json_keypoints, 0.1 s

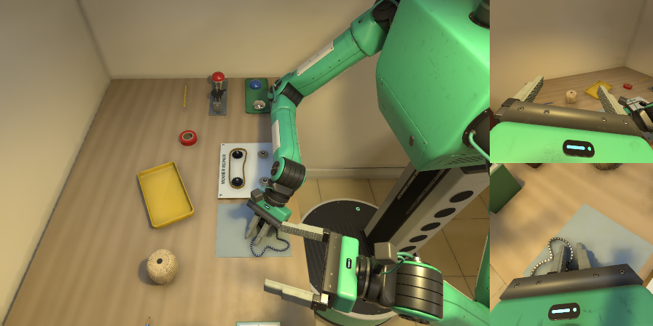R 503 124 18, 48 43 -76, 66 -75 0, 21. L 489 298 311, 90 -42 -7, -43 -88 -20, 110. Camera 571 488 803, -8 -62 -78, -99 13 -1
{"right": {"points": [445.1, 72.3, 109.1, 489.5, 139.1, 17.6, 516.9, 108.2, 17.6]}, "left": {"points": [380.5, 348.6, 319.7, 461.4, 240.9, 297.9, 516.7, 355.5, 324.4]}}

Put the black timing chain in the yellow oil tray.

{"right": {"points": [445.1, 72.5, 109.2, 489.4, 139.3, 17.6, 516.8, 108.4, 17.6]}, "left": {"points": [380.2, 348.4, 319.9, 461.1, 240.7, 298.1, 516.4, 355.2, 324.8]}}
